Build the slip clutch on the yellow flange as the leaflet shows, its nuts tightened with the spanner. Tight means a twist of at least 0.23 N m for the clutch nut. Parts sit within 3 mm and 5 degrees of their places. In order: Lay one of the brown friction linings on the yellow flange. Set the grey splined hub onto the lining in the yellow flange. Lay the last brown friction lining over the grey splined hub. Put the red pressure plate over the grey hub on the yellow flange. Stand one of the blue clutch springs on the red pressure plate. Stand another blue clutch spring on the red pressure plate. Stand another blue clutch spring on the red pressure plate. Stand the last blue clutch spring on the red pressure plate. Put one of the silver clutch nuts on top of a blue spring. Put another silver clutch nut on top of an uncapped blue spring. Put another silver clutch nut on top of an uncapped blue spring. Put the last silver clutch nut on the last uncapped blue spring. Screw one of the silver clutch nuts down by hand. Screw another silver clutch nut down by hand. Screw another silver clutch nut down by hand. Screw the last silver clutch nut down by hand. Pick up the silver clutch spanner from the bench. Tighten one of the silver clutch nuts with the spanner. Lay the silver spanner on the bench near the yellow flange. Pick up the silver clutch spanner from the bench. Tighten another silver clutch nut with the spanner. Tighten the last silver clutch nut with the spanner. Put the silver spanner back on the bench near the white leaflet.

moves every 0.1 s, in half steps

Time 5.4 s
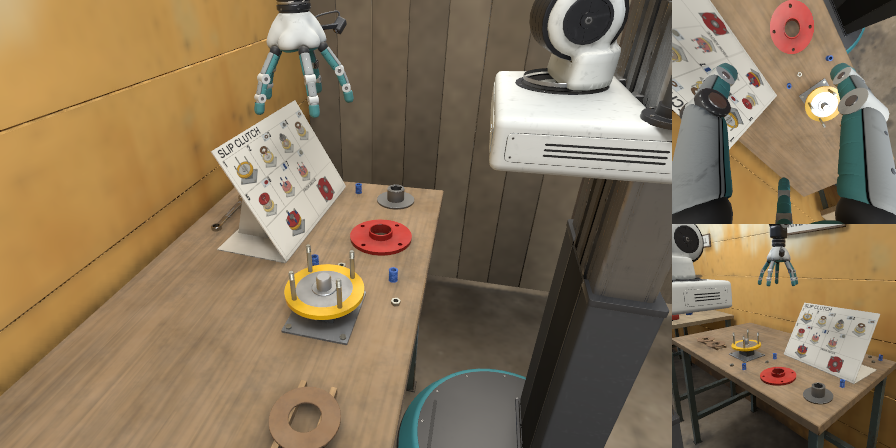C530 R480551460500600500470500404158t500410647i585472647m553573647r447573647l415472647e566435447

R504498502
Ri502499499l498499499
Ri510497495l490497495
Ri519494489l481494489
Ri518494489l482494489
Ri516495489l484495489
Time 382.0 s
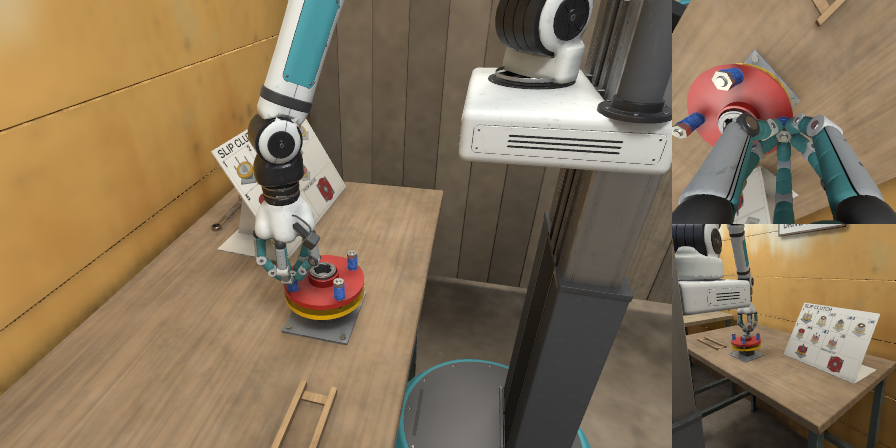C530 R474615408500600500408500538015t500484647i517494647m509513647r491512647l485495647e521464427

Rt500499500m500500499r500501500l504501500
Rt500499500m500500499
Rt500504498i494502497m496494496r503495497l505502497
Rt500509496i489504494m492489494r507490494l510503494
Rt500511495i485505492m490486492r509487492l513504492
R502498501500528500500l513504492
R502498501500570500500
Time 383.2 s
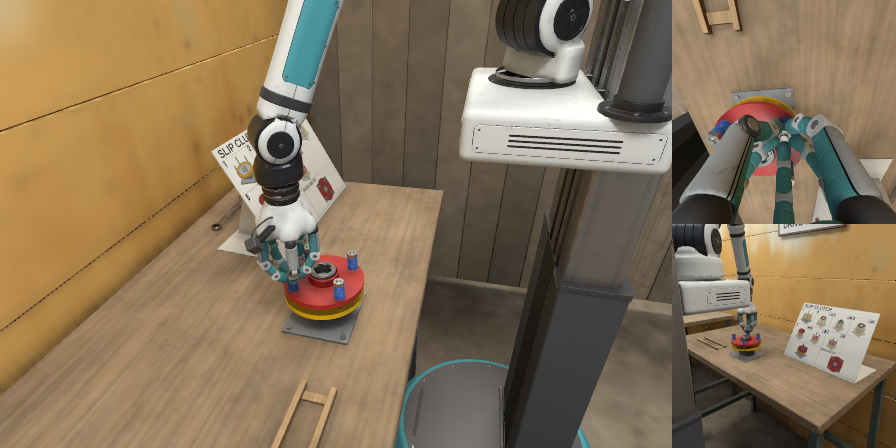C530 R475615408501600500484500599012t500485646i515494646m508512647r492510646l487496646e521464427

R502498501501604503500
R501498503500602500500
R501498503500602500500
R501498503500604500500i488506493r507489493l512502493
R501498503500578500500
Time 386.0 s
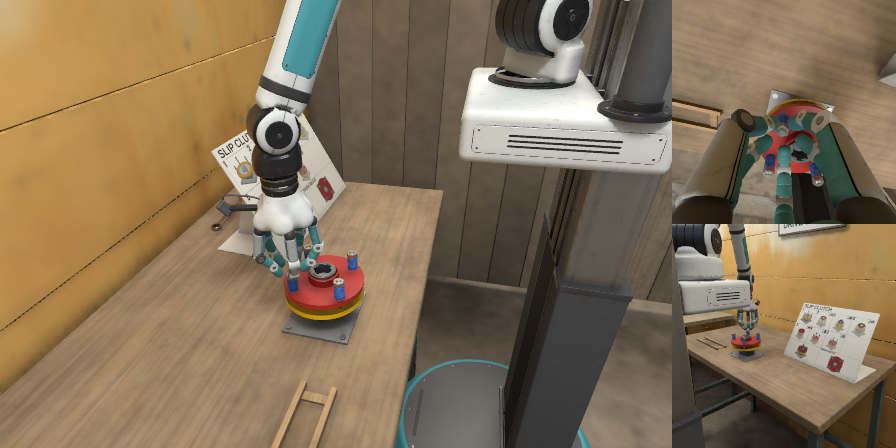C530 R474611409500600500582500557029t500478647i521493647m514518647r487519646l478493647e523461428

R490476527
R486490534
R490498527
hold
hold
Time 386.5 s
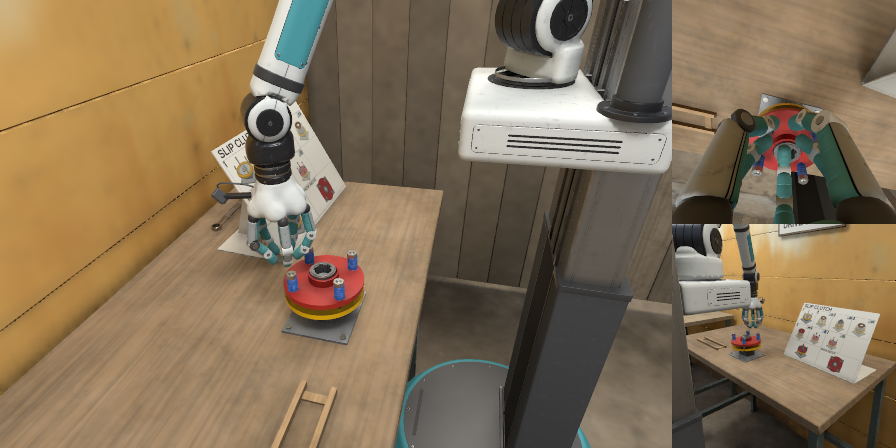C530 R471609414501600500582500557029t500478647i521493647m514518647r487519646l478493647e523460432

hold
hold
Rt500499500i502500501m500501500l499499500
Rt500488504i514496505m506509504r493509504l487495504
Rt500467507i548485505m520528507r480527507l452484505
Rt500449504i568478496m531542504r468543504l432478496
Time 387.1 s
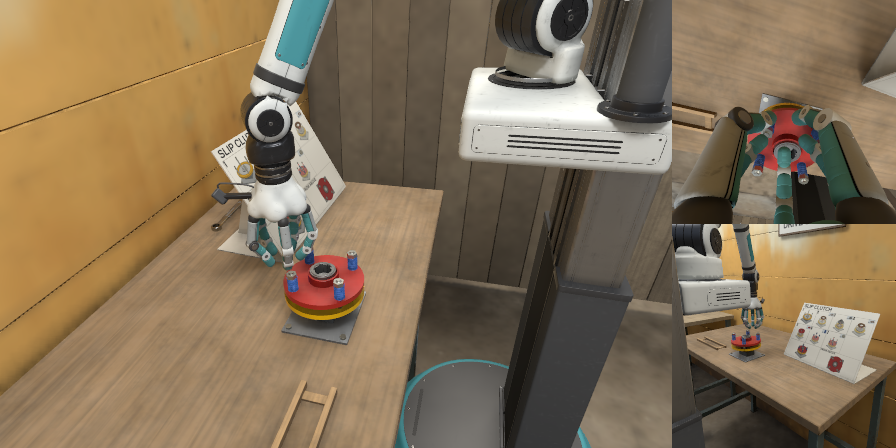C530 R471609414500600500582500557051t500465651i535489652m519527650r481527650l465488651e523460432

Rt500444496i577475478m532544497r470541498l423475478
Rt500462493m523532493r476532493
hold
Ri511496491
Rl496499497
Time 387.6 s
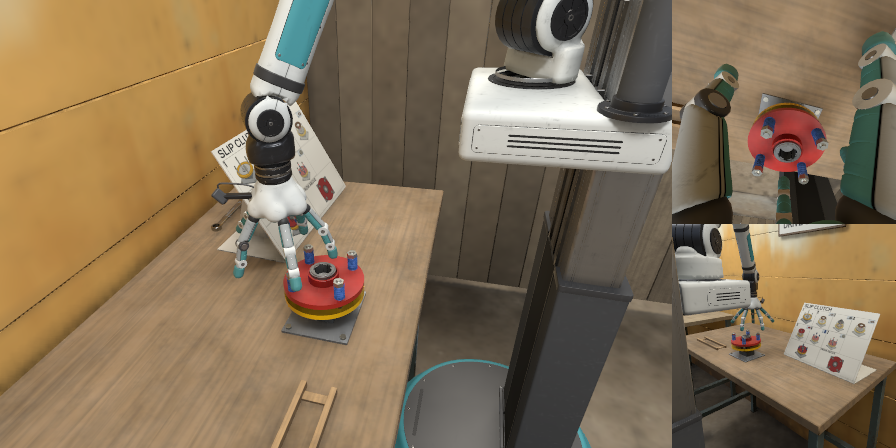C530 R471609414500600500582500557158t500410647i611464631m552571647r448571647l389464631e523460432

hold
R498496504500494500500t500508500m498498500r502498500
R489492508500486500500t500512500m496495500r504495500
R478488511499474502500t500512500m495493500r506492500
R470488513499462502500t500509500m494492500r506491500
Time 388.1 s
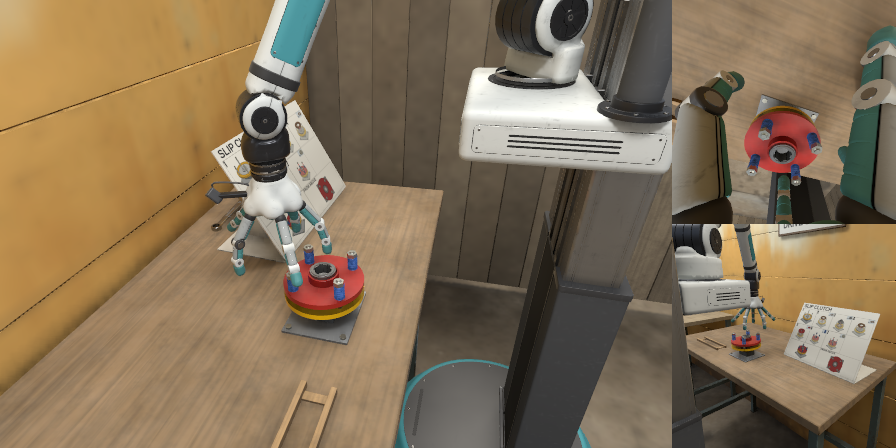C530 R468608415500600500575500566147t500421647i613463629m549567647r451567647l387463629e522460433

R464490517500452500500t500506500m494491500r507491500
R456490519500442500500t500505500m494491500r507491500
R453492520500436500500t500504500m494491500r507491500
R453494520500432500500t500505500m494492500r507491500
R456496519500430500500t500506500m494492500r507491500
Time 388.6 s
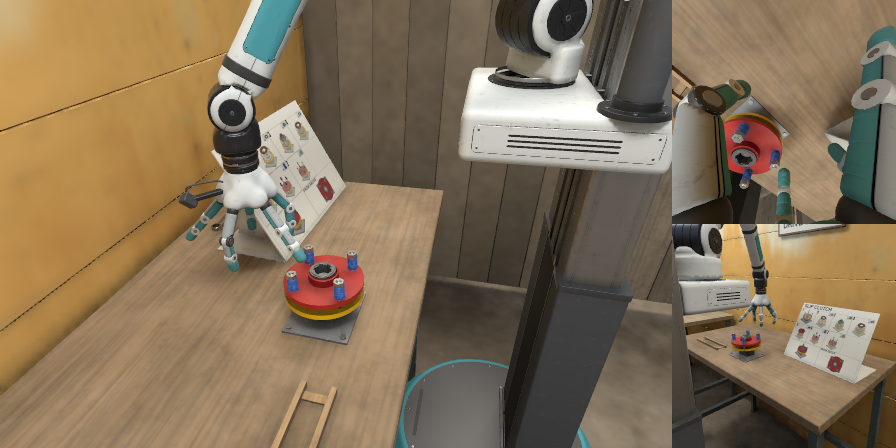C530 R456606420501600500530500596120t500430647i613463629m540554647r461554647l387463629e518464436

R456496519499428502500t500507500m494491500r507491500
R456498519499428502500t500507500m493491500r507490500
R456500519499430502500t500508500m493491500r507490500
R455502521500430500500t500508500m493491500r507490500
R455504521502428501500t500508499m493491499r507490496
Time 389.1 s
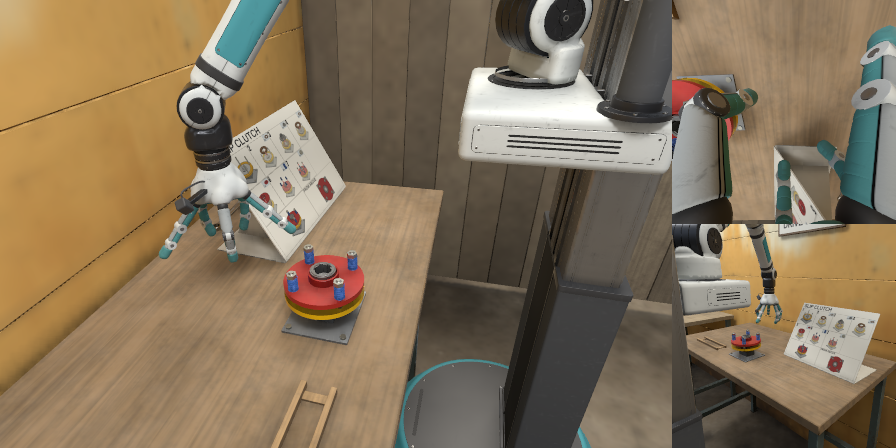C530 R443606425501600500463500593091t500441647i613463629m530542647r471540647l387463629e513470439

R454506518499428502500t500508499m493490495r507490492
R454510518499430502500t500509500m493490491r507491489
R456512519499434502500t500510500m494491489r506491489
R458516518500440500500t500511497m494492490r506492493
R466520516500450500500t500511492m494492493r506491496
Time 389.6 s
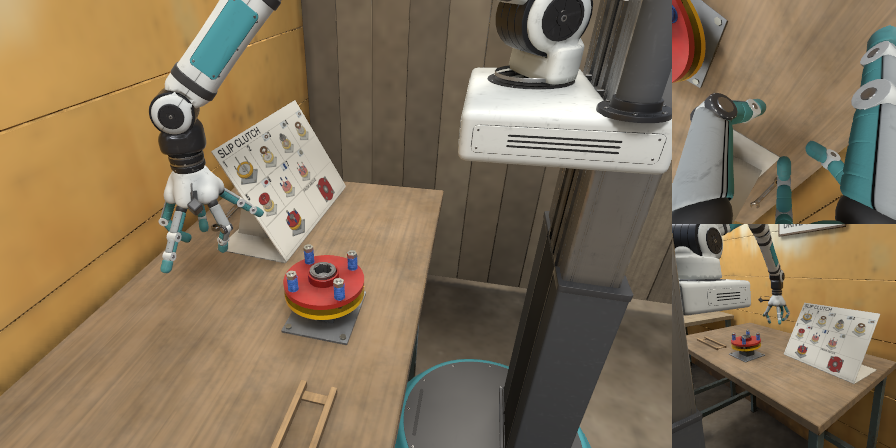C530 R430610429501600500415501553058t500455646i613463629m520527636r481526634l387463629e506480441

R478524511501460503500t500511489m494491497r506492499
R487518507501472503500t500511489m495492499r503495500
R496508503500486500500t500511493m497496500r502497500
Rt500509497m498498500
Rt500507499m499499500
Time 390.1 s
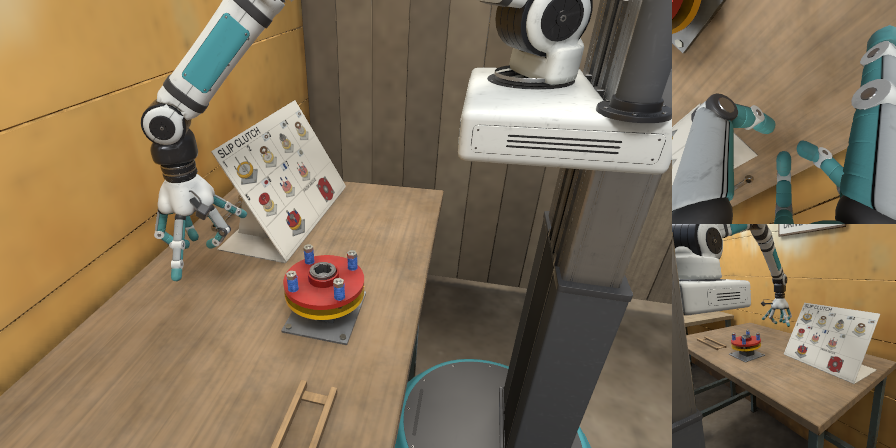C530 R426614431501600500405500533033t500472633i613463629m514519633r487518633l387463629e504486442

R504496502t500505500
Rt500498499i499501501m497496498r502497498l501500501
Rt500502500i500501500m499500500r501500500l500500499
Rr500501500
R504496502i501500499m501501501r499501501
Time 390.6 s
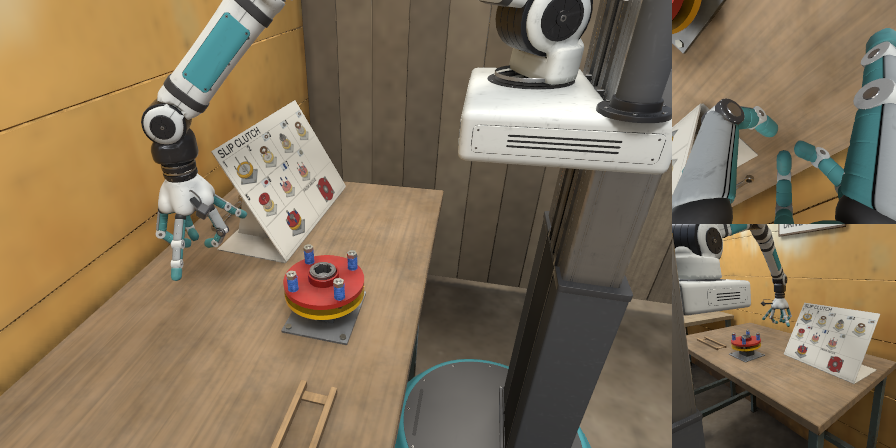C530 R426614431500600500406500533028t500476633i612464629m512517632r488517632l389464631e504486442

Rl497499497
hold
Rl496499496
hold
Rl497499497 B505502500
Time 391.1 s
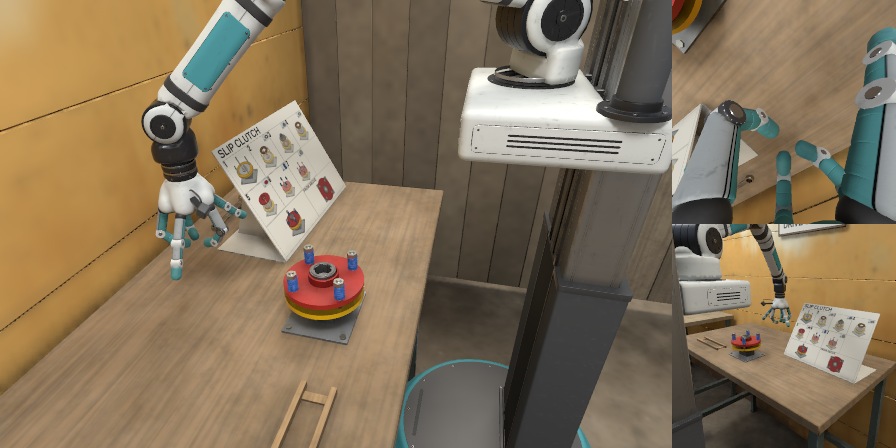C530 R426614431500600500406500533028t500478633i613464629m513517633r487518633l390464632e504486442

B515507500
B526512500
B534516500
B538518500
B538518500
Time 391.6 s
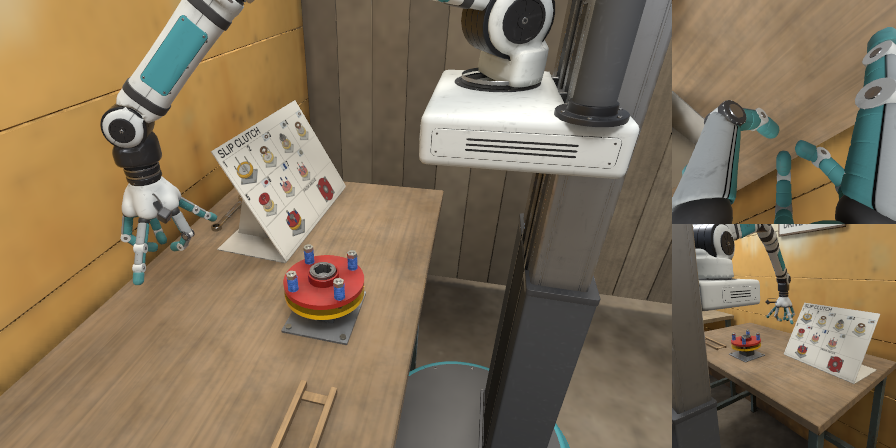C530 R408614428501600500406500533028t500478633i613464629m513517633r487518633l388464630e488486440

B534516500
B527512500
B517507500
hold
hold
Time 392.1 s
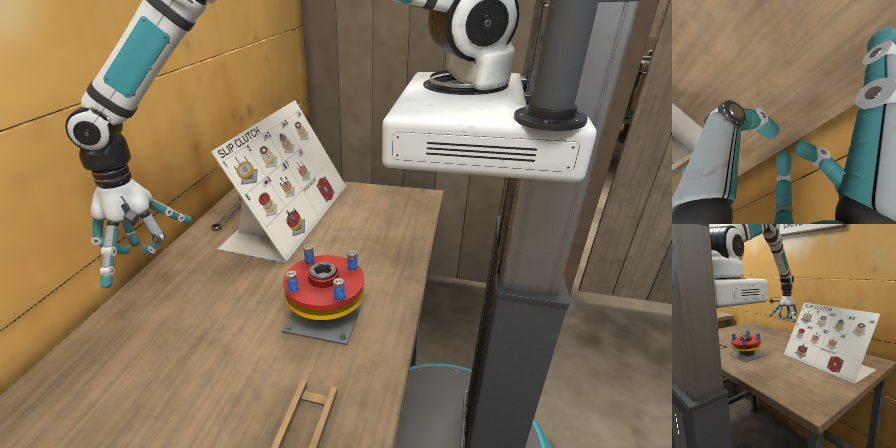C530 R397614427501600500406500533028t500478633i613464629m513517633r487518633l388464630e475485438

hold
hold
hold
hold
hold
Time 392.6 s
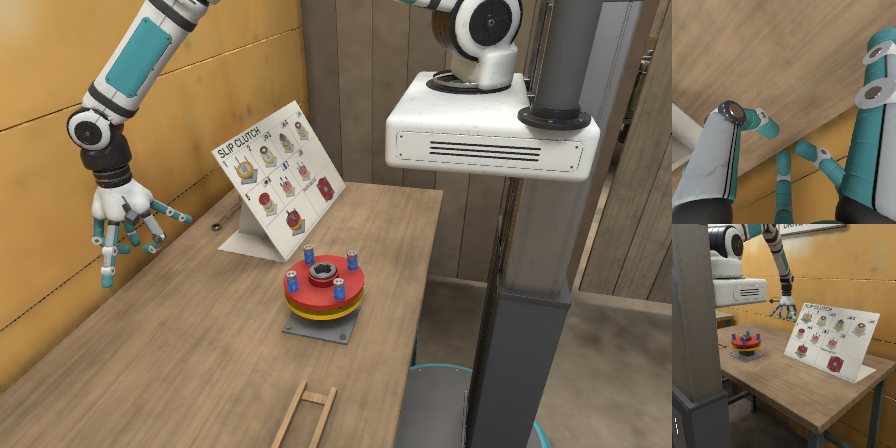C530 R397614427501600500406500533028t500478633i613464629m513517633r487518633l388464630e475486438

hold
R507482504500502500500
R511464506500504500500
R515444510499508502500
R519430515499510502500
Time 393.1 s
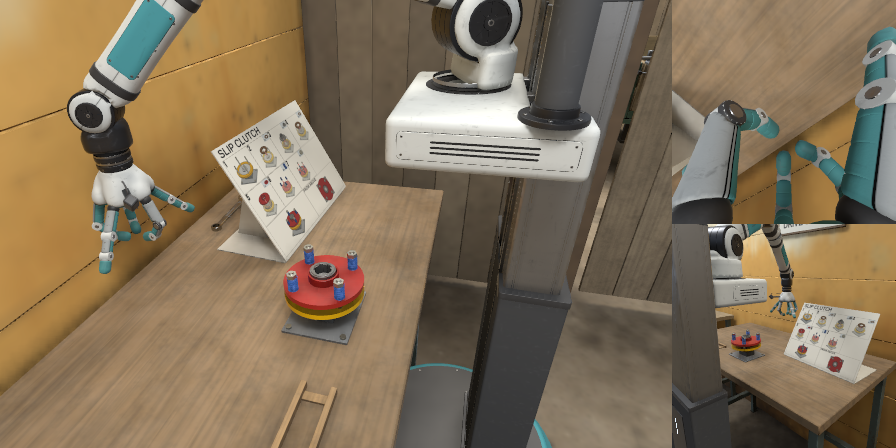C530 R400605428500600500407500537028t500478633i613464629m513517633r487518633l388464630e478480439

R522416526500512500500
R524408536501512498500
R524406547501514498500
R523410558500514500500
R519422574500512500500
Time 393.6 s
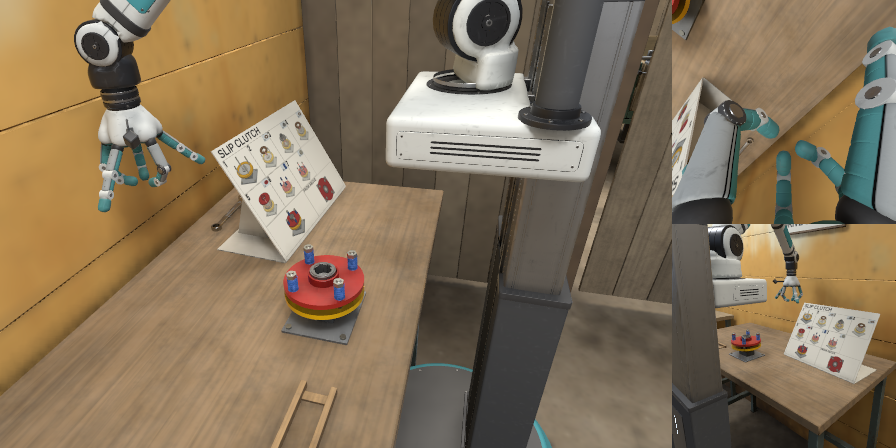C530 R405581440499600500412499548028t500478633i613464629m513517633r487518633l388464630e489462445

R517436586501510498500
R513458598501510498500
R512478604500508500500
R510498608500506500500
R508514607
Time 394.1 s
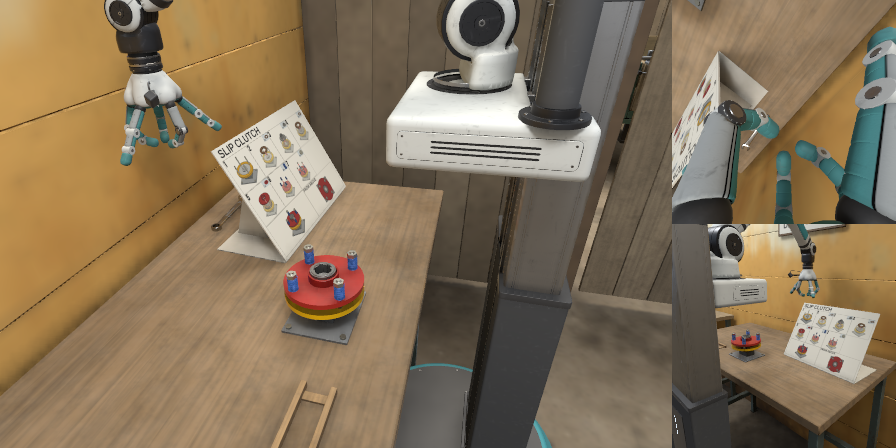C530 R407575468500600500416500554028t500478633i613464629m513517633r487518633l388464630e494457456

R506532603
R505542600
R508552595
R510558592500498500500
R511564585500494500500
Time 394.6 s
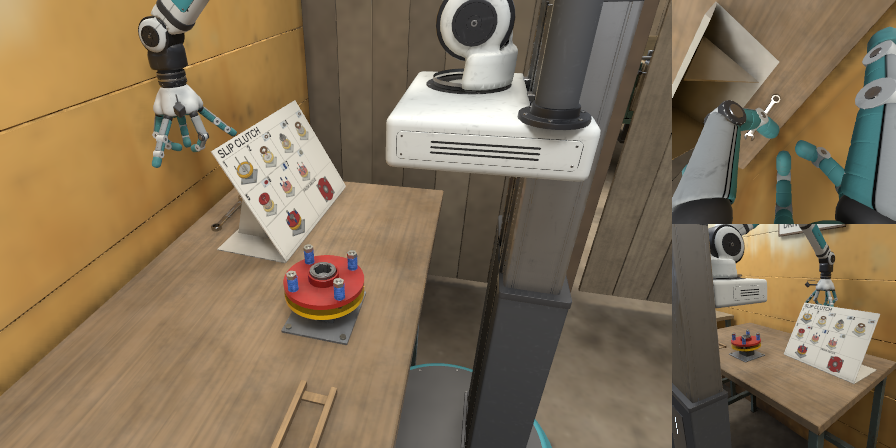C530 R408589494500600499415501553028t500478633i613464629m513517633r487518633l388464630e489466469

R511570581502492501500
R514574576502492501500
R516578572502490501500
R518580567502488501500
R522582560500486500500
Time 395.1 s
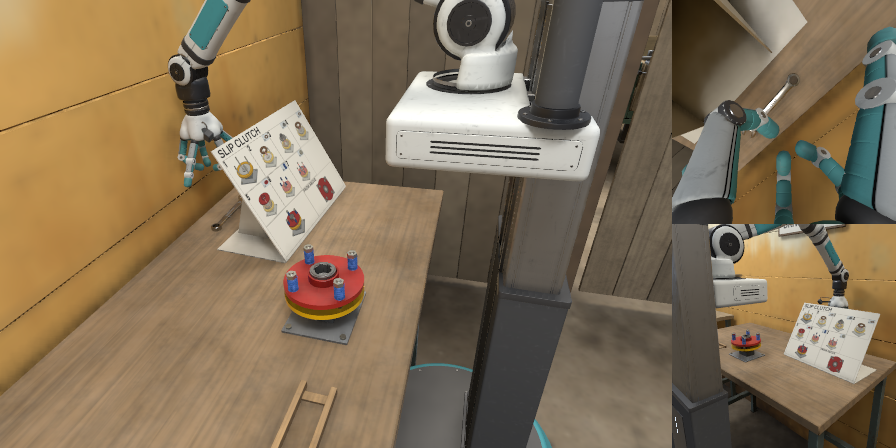C530 R412610514501600500410501544028t500478633i613464629m513517633r487518633l388464630e483480481

R524576549499484502500
R524566540501484503500
R521552529502488501500
R515538519502490501500
R509520509
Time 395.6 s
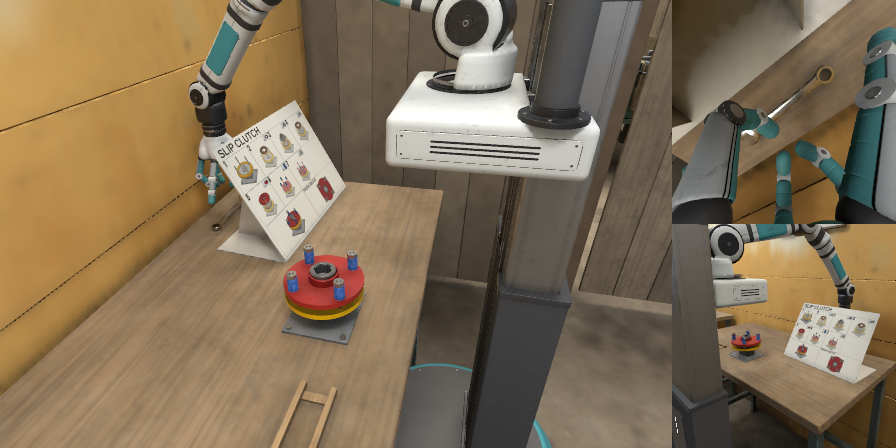C530 R416626522500600500406500533028t500478633i613464629m513517633r487518633l388464630e482492488

R505504503
hold
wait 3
R501498498
R501500498
hold
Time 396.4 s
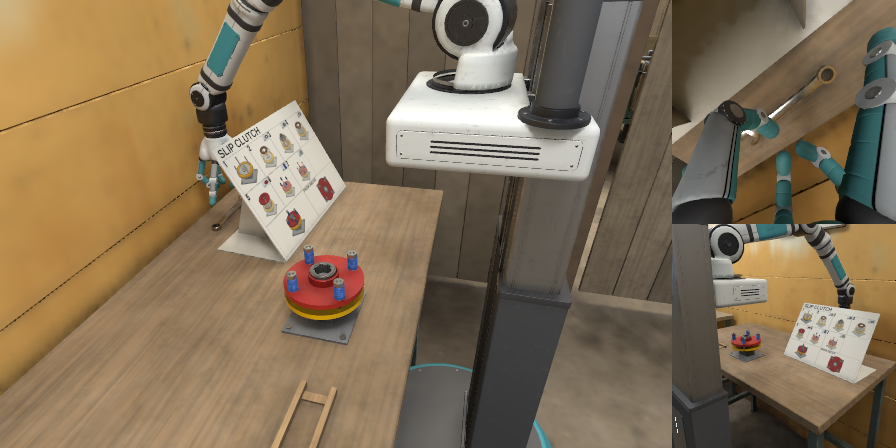C530 R416626522500600500406500533028t500478633i613464629m513517633r487518633l388464630e482492488

R503498499
hold
hold
R502510501m501501500r500501500
R504524502500498500500
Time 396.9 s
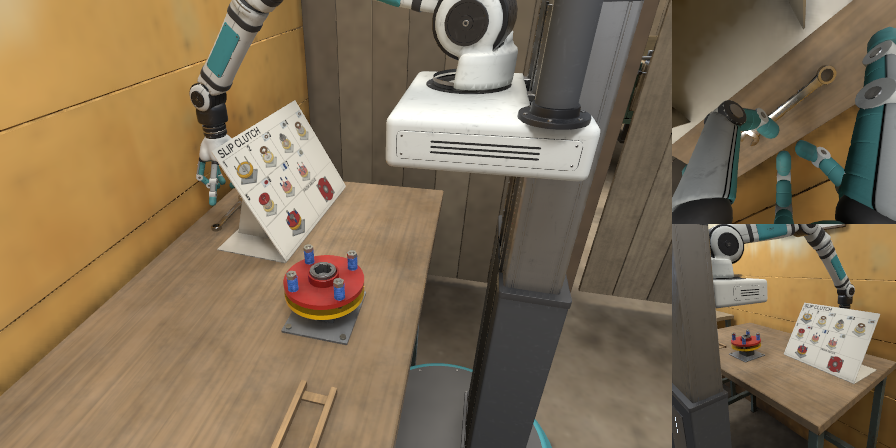C530 R416627522500600500406500533028t500478633i613464629m513517633r487518633l388464630e481493488

R506534506500496500500
R505540507500494500500
R507548508500492500500
R505550507500492500500
R504546505
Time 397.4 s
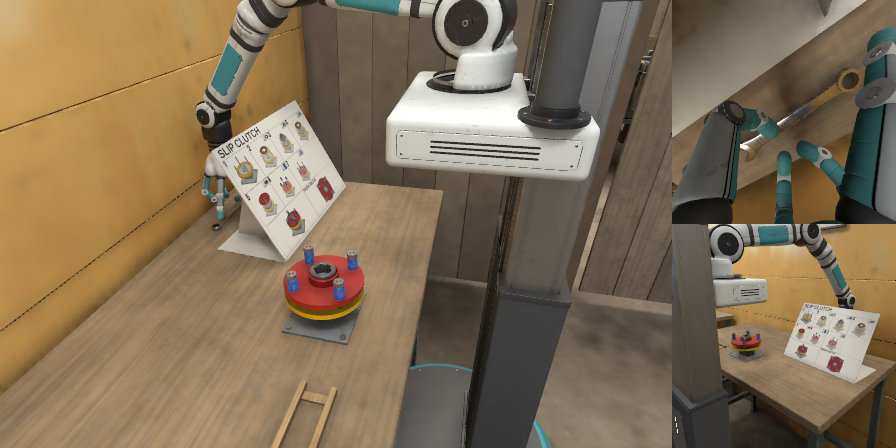C530 R417639524501600500404501528029t500478633i613464629m514518633r487518633l388464630e480503491

R504540502
R502530501
R503520499
R501508498
hold
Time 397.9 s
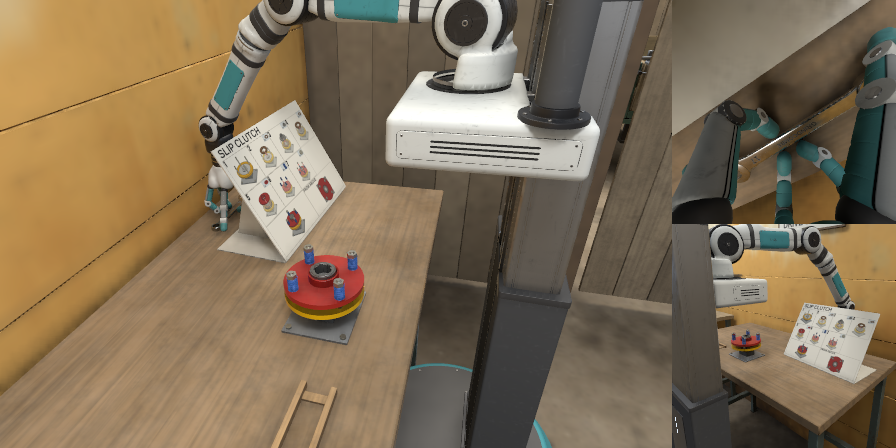C530 R417647524501600500404501527029t500478633i613464629m514518633r487518633l388464630e479509491

R502498501
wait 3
Rt500504500m498497500r502497500l499500499
Rt500505500m497496500r503496500
Rt500505500m497496500r503496500
Rt500505500m497496500r503495500l498499498
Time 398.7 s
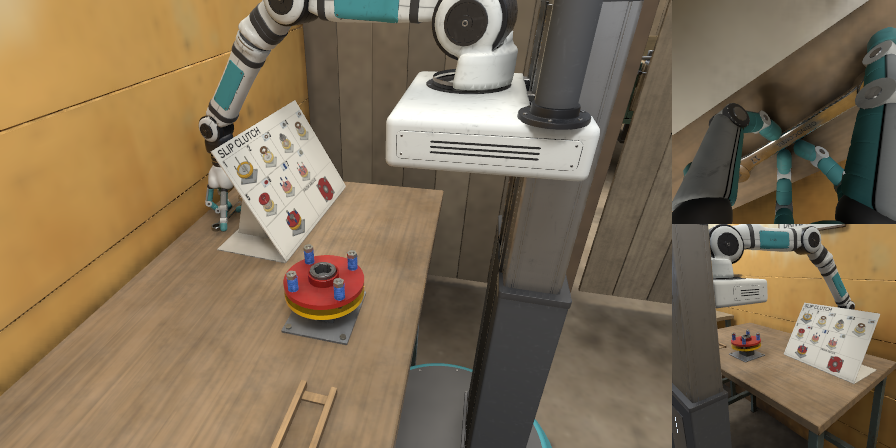C530 R417647524500600500404500527021t500482633i613464629m511515633r489515633l389464631e479510491

Rt500500499m497496500r503495500
Rm497496500r500499500
Rt500502499m499499499r501499499
Rt500505498i496501503r501499498l501500501
Ri494501505r501498498l503501503
Rt500503499m500499499l504501504
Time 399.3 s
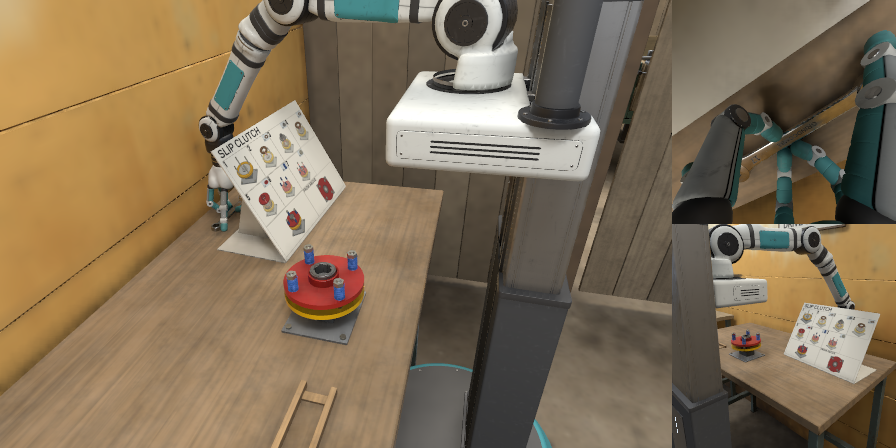C530 R417647524500600500404500527016t500484633i610465631m509513633r491514633l389464631e479509491

Ri496501504l504501504
Ri495502504
Ri494502504r500498499l502501502
Ri497501502
Ri496501503
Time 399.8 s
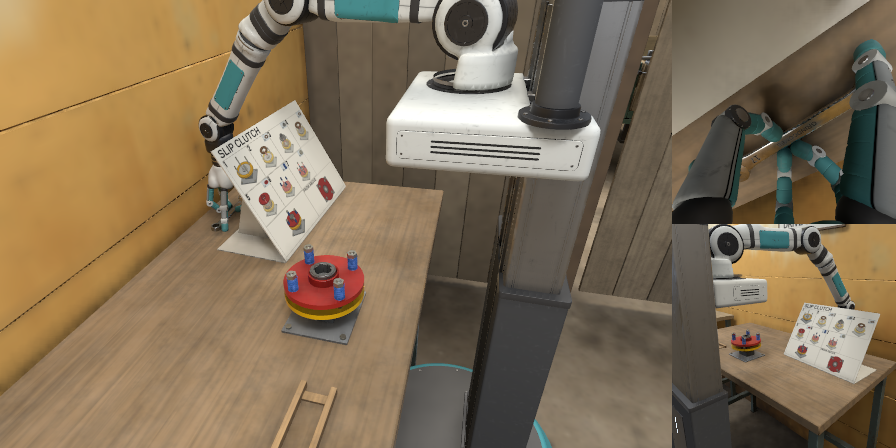C530 R417646524501600500404501527016t500484633i605466636m509513633r491513632l393465635e479509491

R502496501499500497500
R500494500499500493500
R500492500498500492500
R503488499498500492500
R502482501498500492500m500498499r500497499
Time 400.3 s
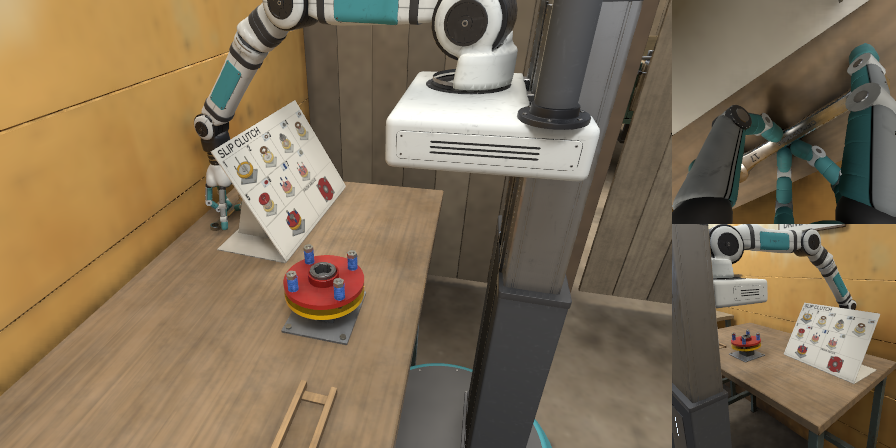C530 R417645524506600498404507527016t500484633i602467638m509513633r491513633l393465635e479512491

R500484500499500493500
hold
R503496499
hold
hold
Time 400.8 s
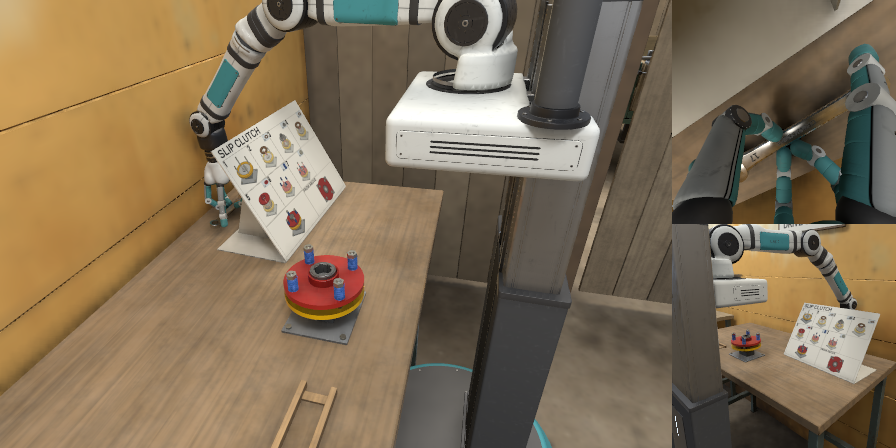C530 R417643524510600498404510527016t500484633i602467638m509513633r491513633l393465635e478512491

R502490501t500504497i498501501m500497498l501500501
R501482498i497501502l502501502
R502470492i496501502r501497498l503501502
R503462481498500499500i496501502
R498454465
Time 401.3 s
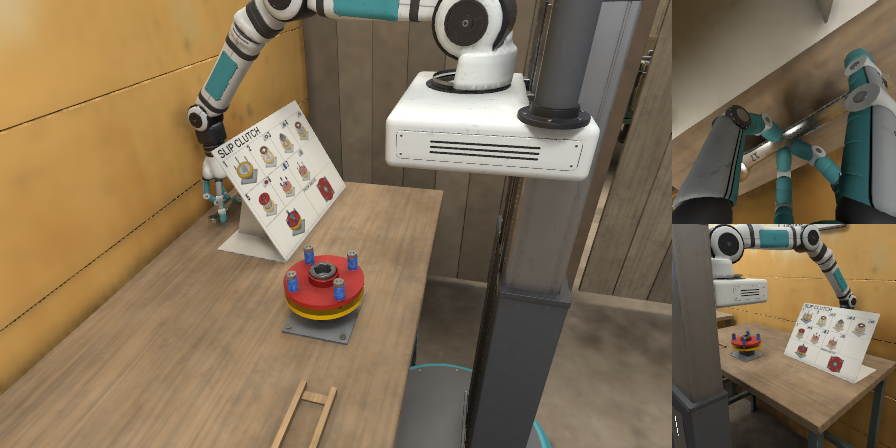C530 R417638522510600497404510527015t500484633i598468640m509512632r491512633l398467638e479506490

R494452444
R486458420499500497500
R481466405
R475474398499500497500i499501501m500498499r500498499l497499497
R472478396
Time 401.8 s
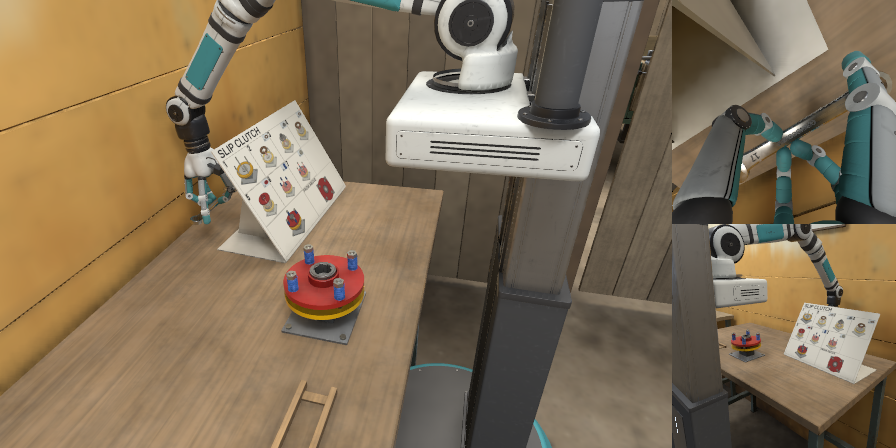C530 R413628501511599497405511527015t500484633i596468641m509512632r491512632l401468640e476495478

R473482394499500497500
R472482396
R472482396498498499500
R472480396498494499500
R475476398498488499500
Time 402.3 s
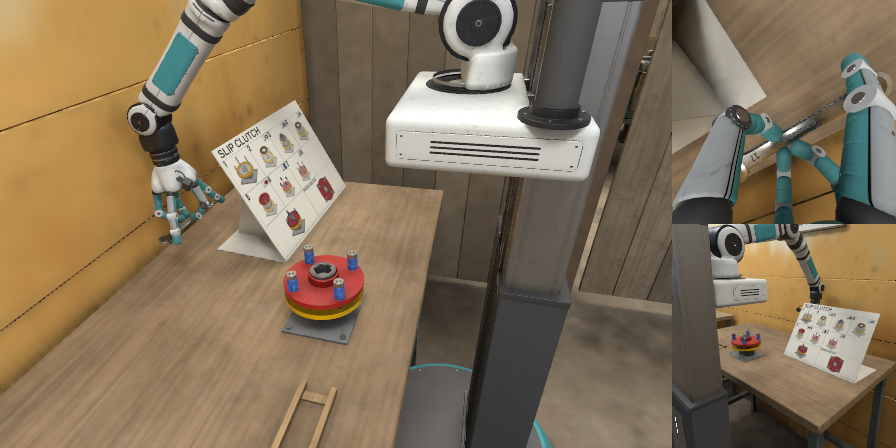C530 R405624471513599497404513525015t500484633i595469642m509512632r491512632l402468641e473494462

R480472398497482496500
R484466398498470499500
R491466402498456499500
R500468416498446499500t500505496m500498500
R507472433498440499500
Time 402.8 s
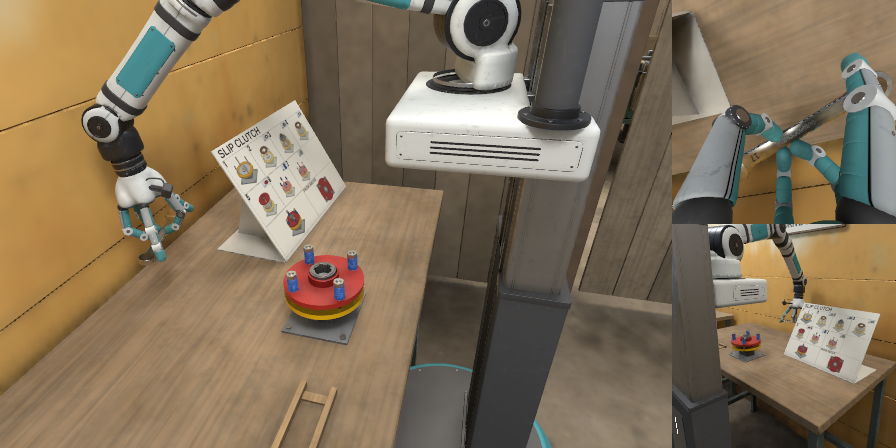C530 R401616445515599501401515492015t500484633i595469642m509512632r491512632l402468641e473491447

R511476449500438500500
R513480459500438500500
R516482466500438500500
R518482471500438500500
R520484475500438500500
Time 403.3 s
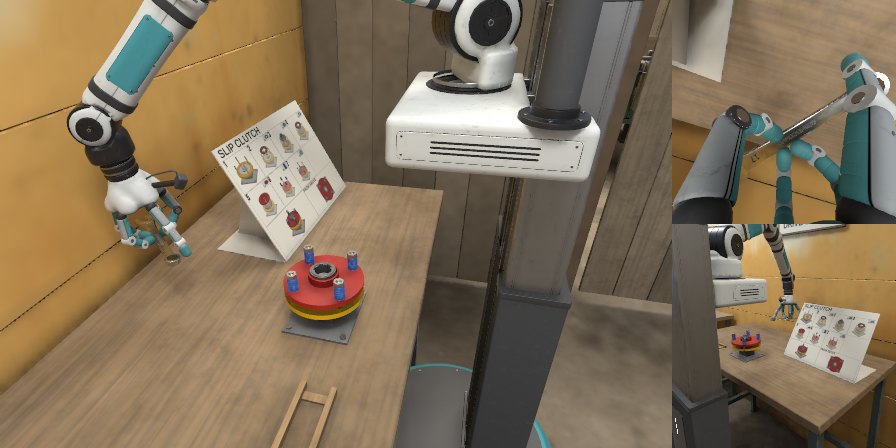C530 R405611433512599510423515438015t500484633i595469642m509512633r491512633l402468641e476484438

R521486477498438499500
R525488479498438499500
R526488482500440500500
R525486484500440500500
R528488486500438500500
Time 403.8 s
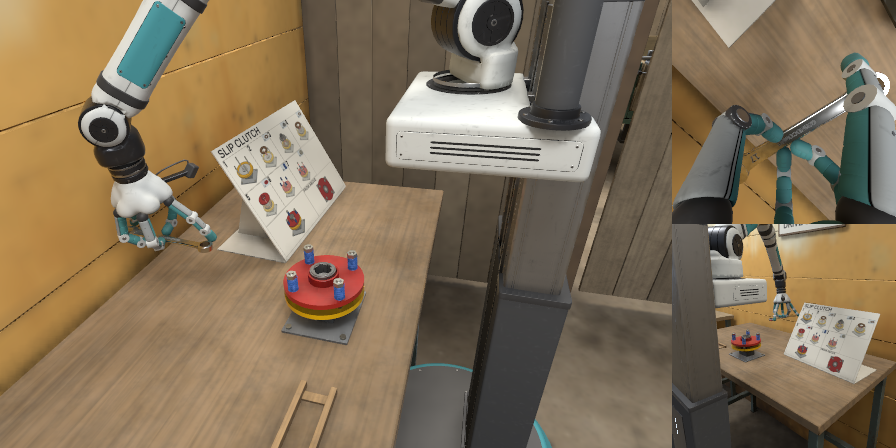C530 R410609428505599514470515406015t500484633i595469642m509512633r491512633l402468641e480477434

R529490488500438500500
R530490491500438500500
R529490493500438500500
R531490494500438500500
R532492495500438500500
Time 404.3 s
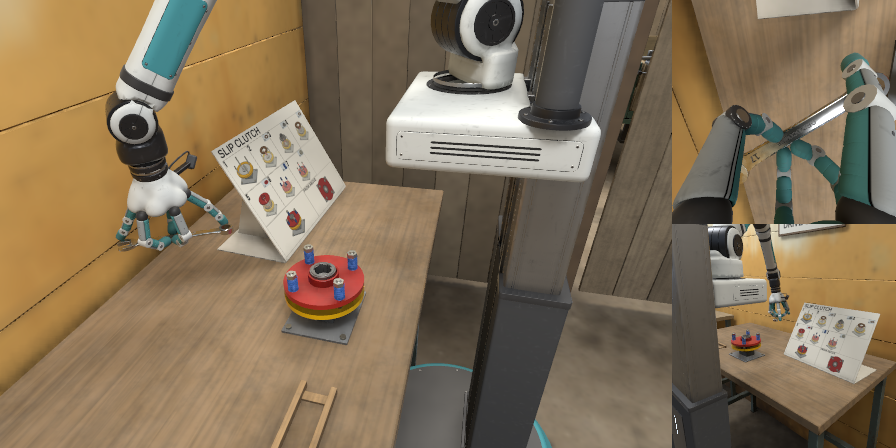C530 R417607425496599515528515405015t500484633i595469642m509512633r491512633l402468641e486468432

R533492497500440500500
R534494500500440500500
R533494502498438499500
R535494503498438499500
R534494505500440500500
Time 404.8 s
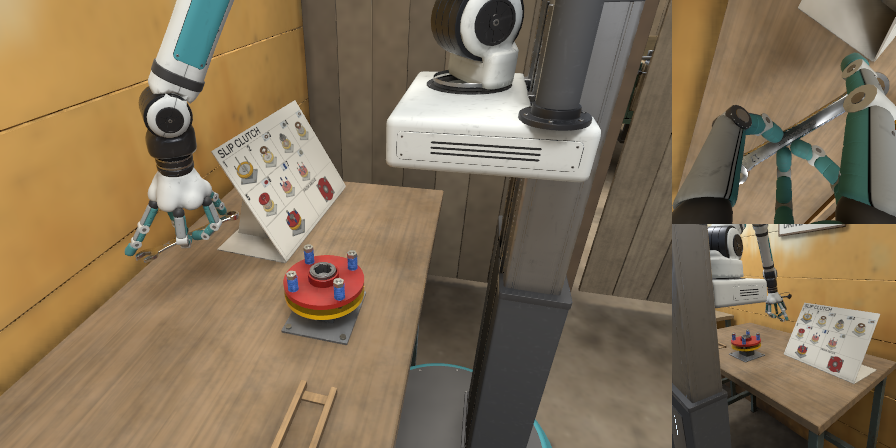C530 R426606425489599509576515437015t500484633i595469642m509512633r491512633l402468641e491461433

R531496505500446500500
R526498507500454500500
R521496507500464500500
R518496505500472500500
R512498502500484500500
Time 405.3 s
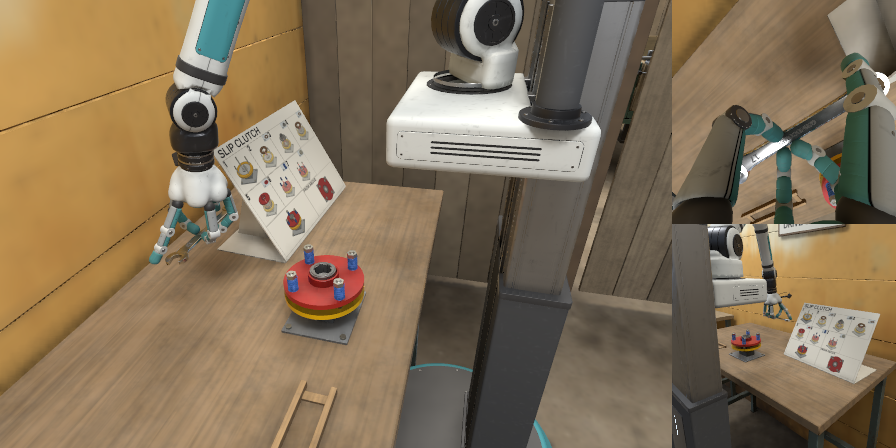C530 R432606426486599505595515472015t500484633i595469642m509512633r491512633l402468641e494458435

hold
hold
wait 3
R503496504
hold
hold
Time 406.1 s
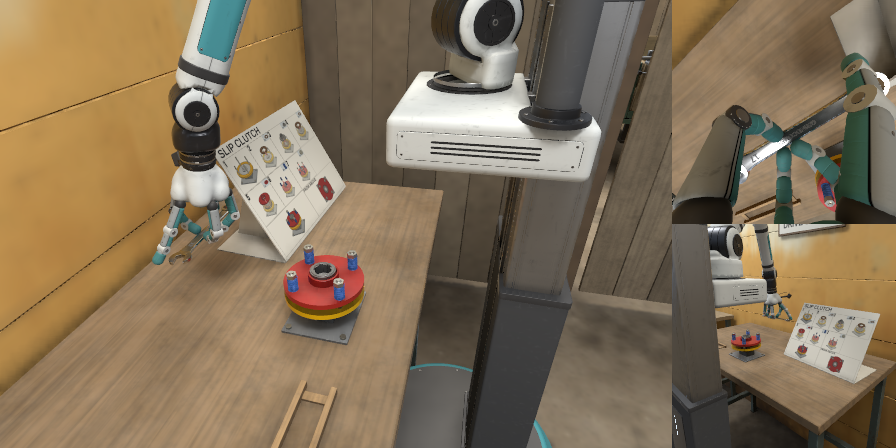C530 R432606426486599504595515474015t500484633i595469642m509512633r491512633l402468641e494457435

hold
B498498500
Rm500497498r500498500 B491492500
B481483500
B472474500
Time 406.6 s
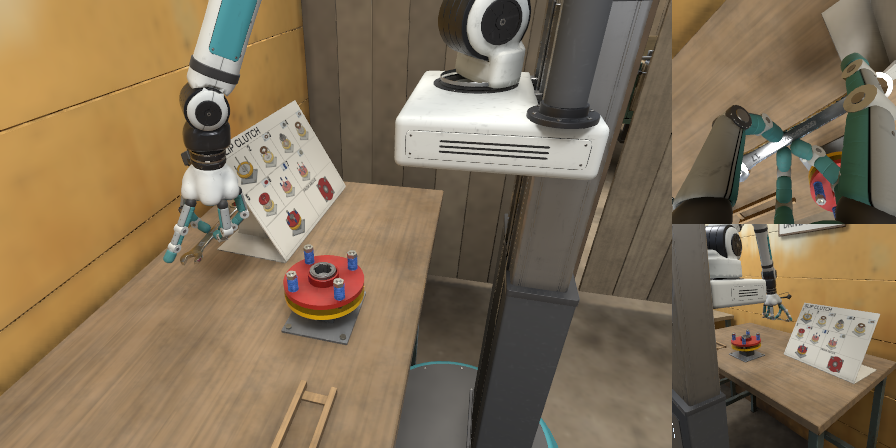C530 R438606429486599505595515474015t500484633i595469642m509512633r491513633l402468641e500457438

R509494505499500502500 B464467500
B458463499
R502498501 B455460499
B454459500
B456460500
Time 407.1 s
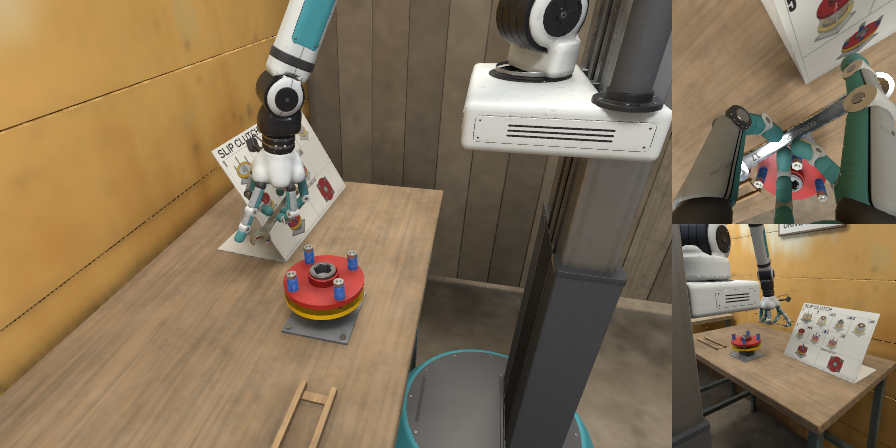C530 R467606443486599504595515474015t500484633i595469642m509512633r491513633l402468641e527457451

B459463500
B465469500
B473476500
B482484499
B491492500
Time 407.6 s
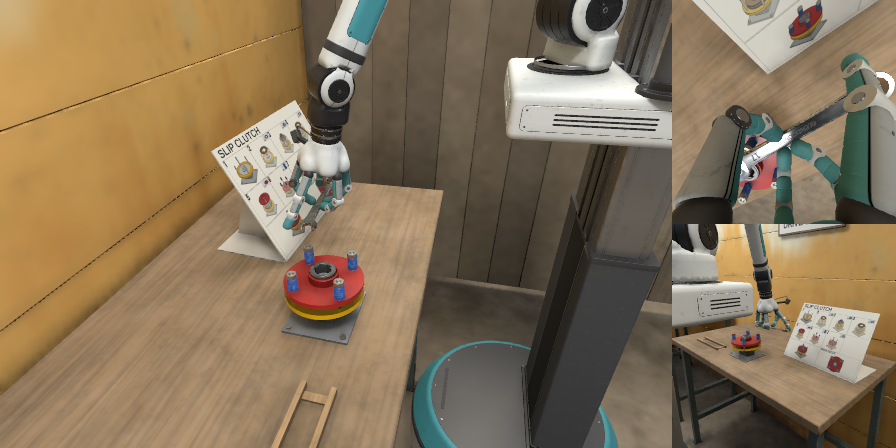C530 R486605451485599504595515473015t500484633i595469642m509512633r491513633l402468641e547458460

hold
hold
hold
hold
hold
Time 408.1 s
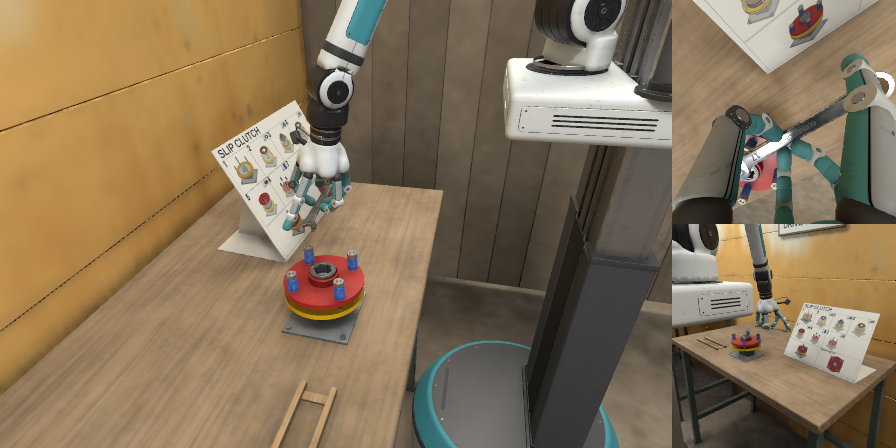C530 R486606451486599504595515474015t500484633i595469642m509512633r491513633l402468641e548457460

R508504511
R507514520
R509524525
R509530525
R509532521
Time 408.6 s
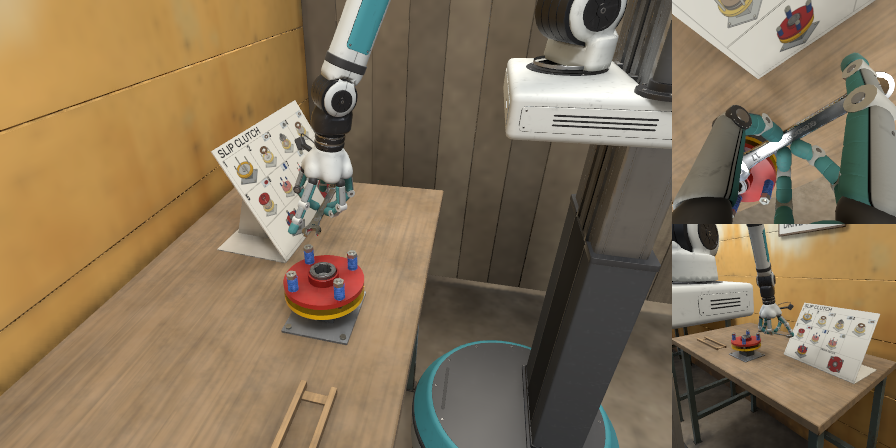C530 R487612456486599504595515473015t500484633i595469642m509512633r491513633l402468641e545460462

R506526515
R504520505m500498499r501497498
R501514498
R500510496
R500506496
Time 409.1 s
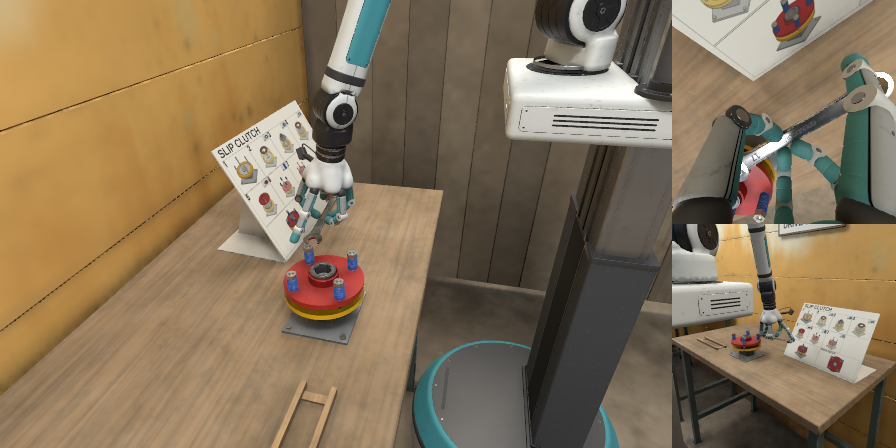C530 R487617457486599504595515474015t500484633i595469642m509512633r491513633l402468641e542464462

hold
hold
R504498502
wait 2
R499496497498500504500
R499494493497502505500
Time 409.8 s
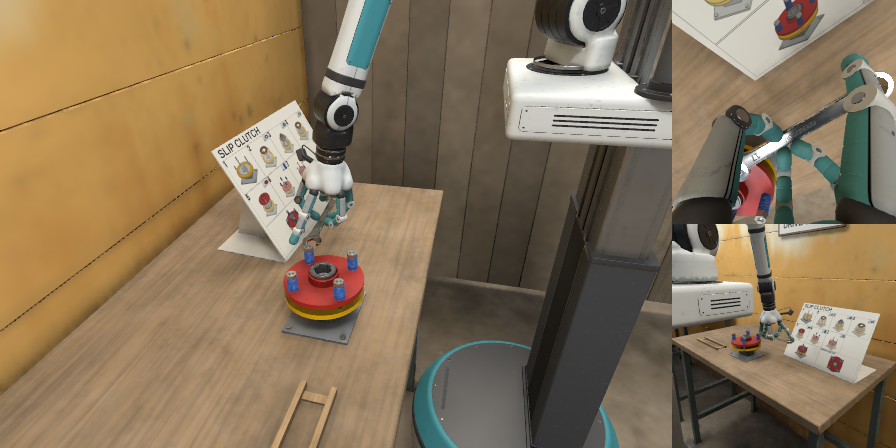C530 R487617456484599503595516473015t500484633i595469642m509512633r491513633l402468641e542464462

R500494491497502505500
R499496493497500505500
R503498495497504505500
R509498496498508504500
R512496495500508500500
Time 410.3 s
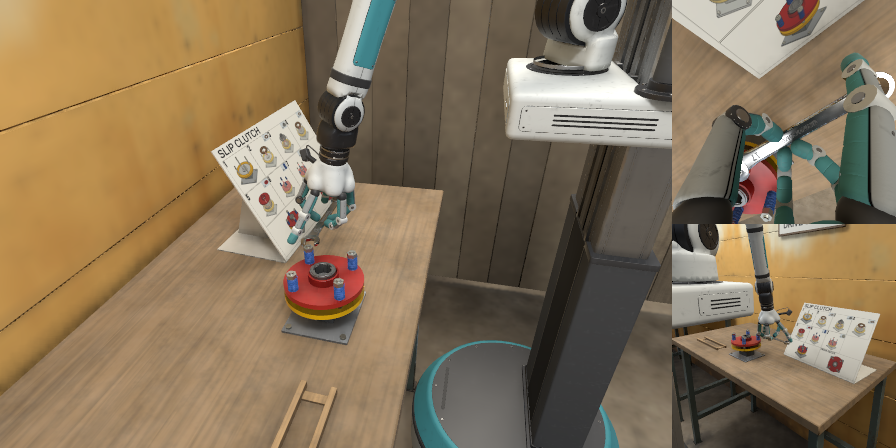C530 R487617454481598502593519469015t500484633i595469642m510512633r492513633l402468641e542464461

R514496496500510500500
R513498498500512500500
R513498498500512500500
R514498496500510500500
R514498496500512500500
